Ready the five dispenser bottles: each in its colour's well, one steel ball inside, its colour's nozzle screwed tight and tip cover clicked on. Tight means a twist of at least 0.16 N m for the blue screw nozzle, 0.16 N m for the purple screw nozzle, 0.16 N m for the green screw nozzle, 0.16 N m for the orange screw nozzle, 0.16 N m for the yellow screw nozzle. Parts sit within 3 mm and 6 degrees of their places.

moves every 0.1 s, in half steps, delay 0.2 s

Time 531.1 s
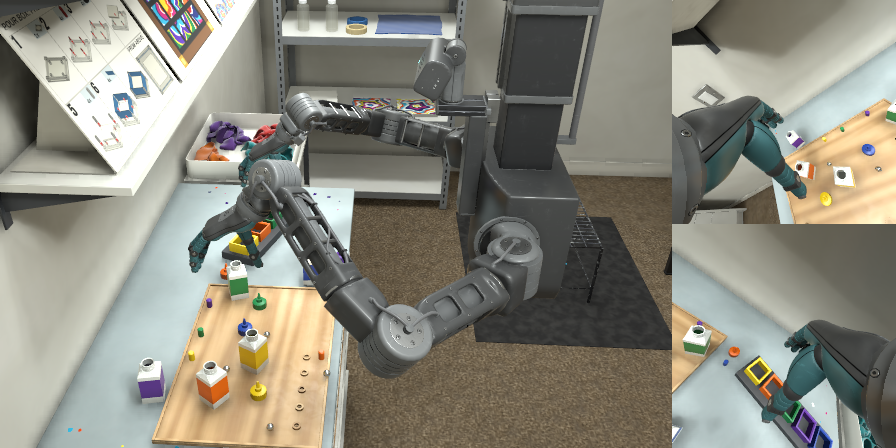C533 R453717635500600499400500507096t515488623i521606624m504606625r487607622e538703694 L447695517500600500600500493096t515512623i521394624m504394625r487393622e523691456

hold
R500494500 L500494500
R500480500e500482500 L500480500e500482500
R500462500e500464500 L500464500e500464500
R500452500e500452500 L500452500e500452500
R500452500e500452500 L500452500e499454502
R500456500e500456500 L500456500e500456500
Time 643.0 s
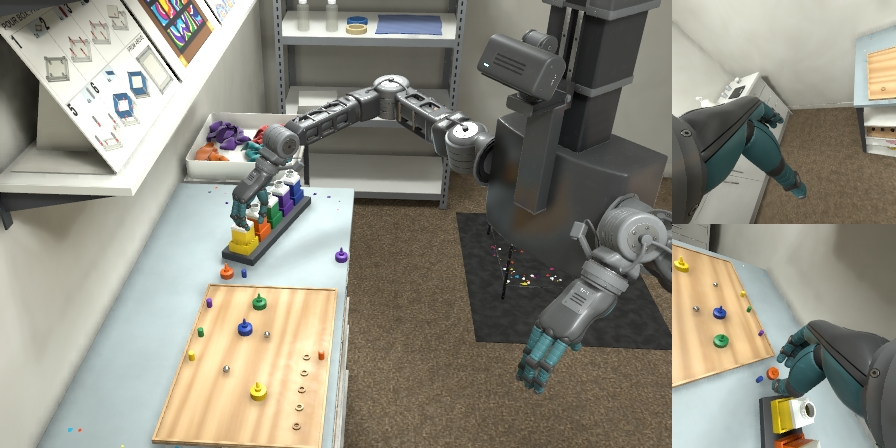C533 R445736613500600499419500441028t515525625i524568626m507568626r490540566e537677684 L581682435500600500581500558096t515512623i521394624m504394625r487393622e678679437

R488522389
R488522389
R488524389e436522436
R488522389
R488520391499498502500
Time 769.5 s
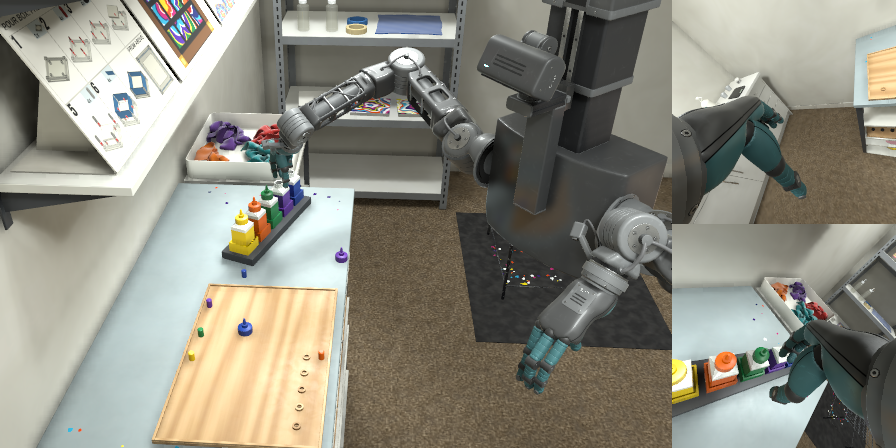C533 R462728661501600499461502592050t515514624i524579625m506579626r490540566e547659686 L581682435500600500581500558096t515512623i521394624m504394625r487393622e679679437

R534518475500462500500
R532520475499462502500
R532522476499462502500
R533524477499464502500
R533524477500464500500
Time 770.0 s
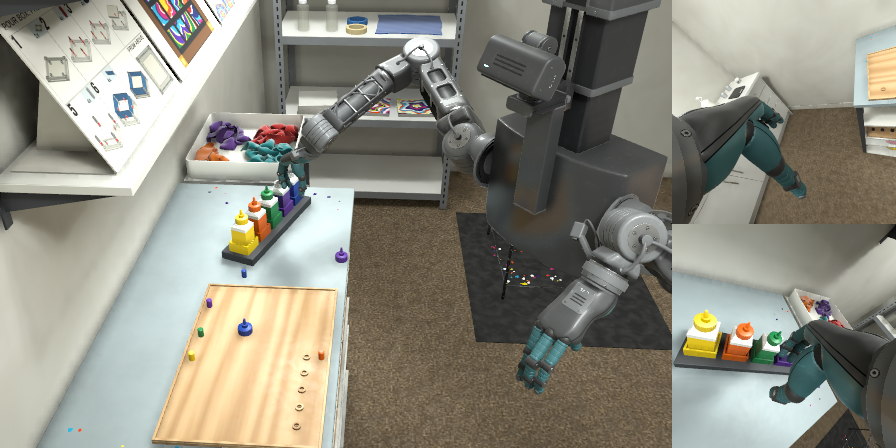C533 R470733655501600499433502574050t515514624i524579625m506579626r490540566e557653688 L581682435500600500581500558096t515512623i521394624m504394625r487393622e679679437

R532522476500462500500
R532522476500462500500
R534522475500462500500
R534524475500464500500
R534522475500464500500
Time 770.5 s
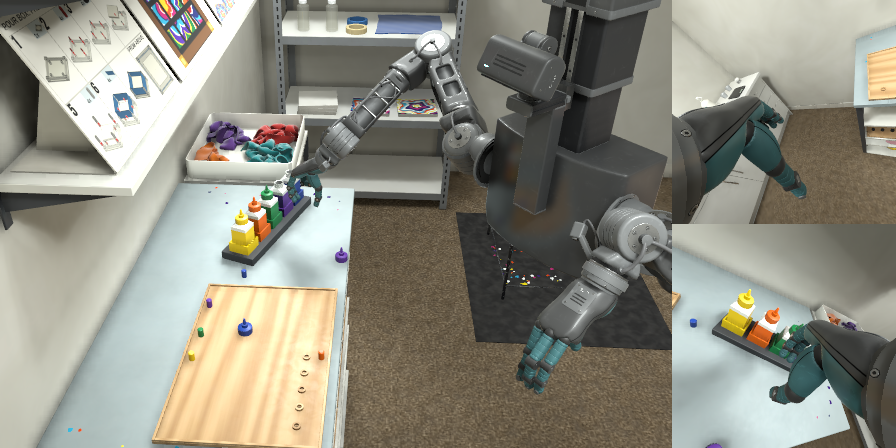C533 R479739649501600499412501547050t515514624i524579625m506579626r490540566e565649688 L581682435500600500581500558096t515512623i521394624m504394625r487393622e679679437

R532522476499462502500
R532522476499462502500
R533524477500462500500e520498500
R533524477500464500500
R533524477500464500500
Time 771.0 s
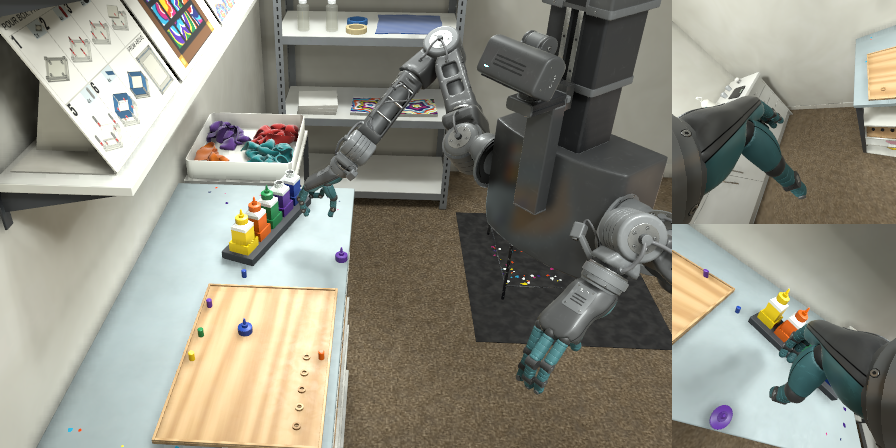C533 R488745643500600500401500515050t515514624i524579625m506579626r490540566e571646687 L581682435500600500581500558096t515512623i521394624m504394625r487393622e679679437

R532524476500462500500
R532524476500462500500
R533528477500464500500
R532530476500464500500
R525534482500472500500
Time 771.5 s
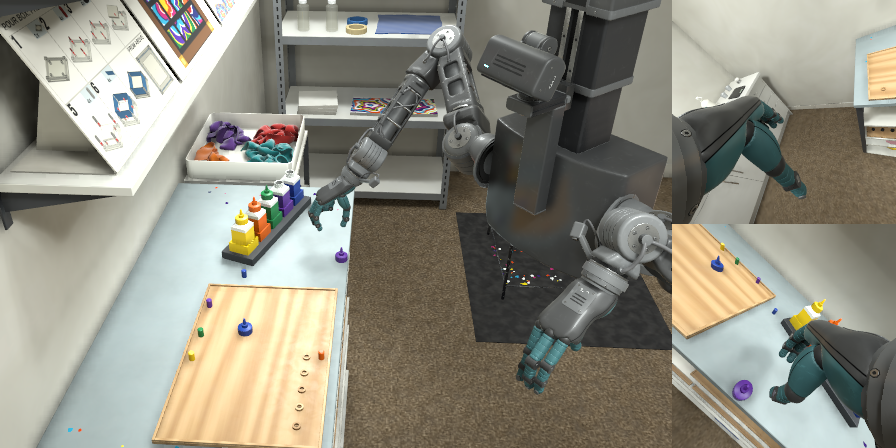C533 R496751637500600500402500481050t515514624i524579625m506579626r490540566e574645687 L581682435500600500581500558096t515512623i521394624m504394625r487393622e679679437

R515534489500482500500
R507524494
R502510496500496500500
hold
R500502500
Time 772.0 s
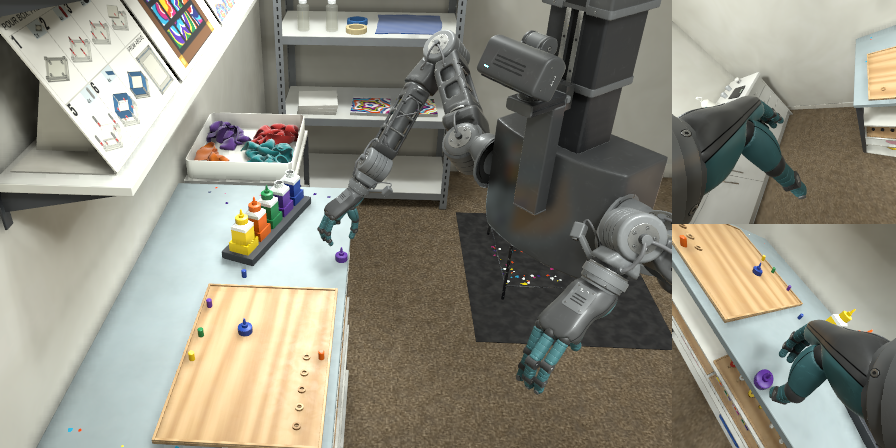C533 R502759633500600500408500461050t515514624i524579625m506579626r490540566e572649689 L581682435500600500581500558096t515512623i521394624m504394625r487393622e679679437

hold
hold
hold
R504516495499500497500
R507532490
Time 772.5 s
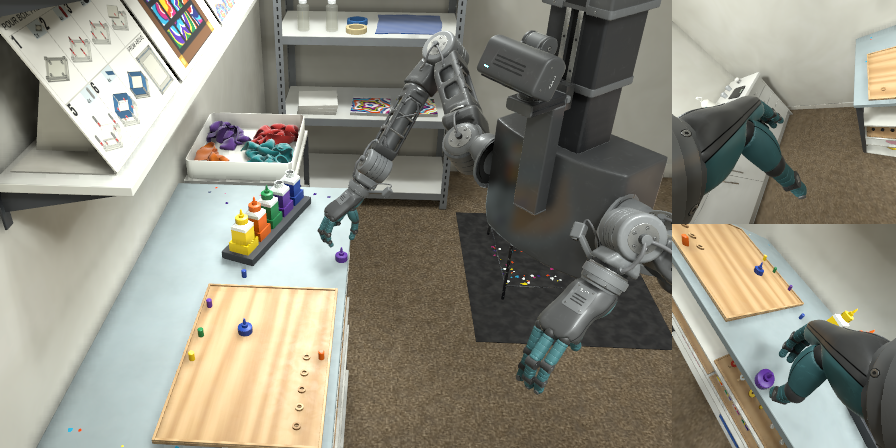C533 R502759633500600501408500460050t515514624i524579625m506579626r490540566e572649689 L581682435500600500581500558096t515512623i521394624m504394625r487393622e679679437

R504542491
R502544496
R502542501
R500534500t500506500i500494500m500494499
R500522500t500512500i500488500m500488499
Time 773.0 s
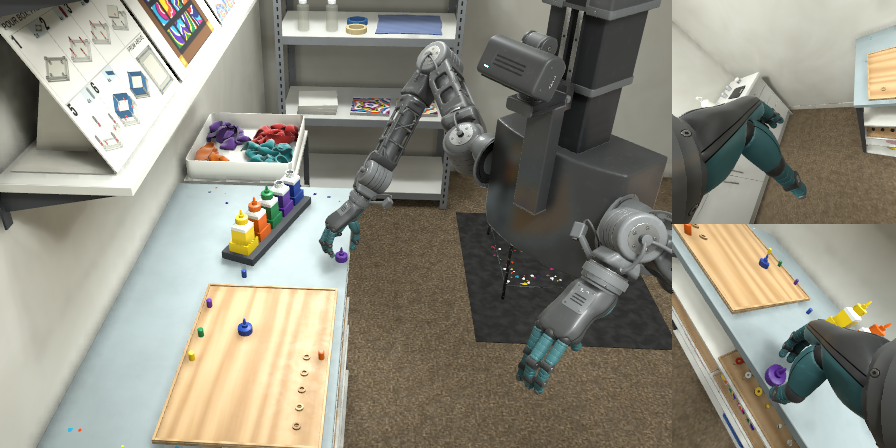C533 R503768632501600500408501460050t515514624i524579625m506579626r490540566e569657692 L581682435500600500581500558096t515512623i521394624m504394625r487393622e679679437

R500510500t500512500i500488500m500488500
Rt500510500i500489500m500489500
Rt500501500i500496500m500499500
Rt501507498i499499499m500498498r500500499
Rt502516495i499496498m500495497r500500497
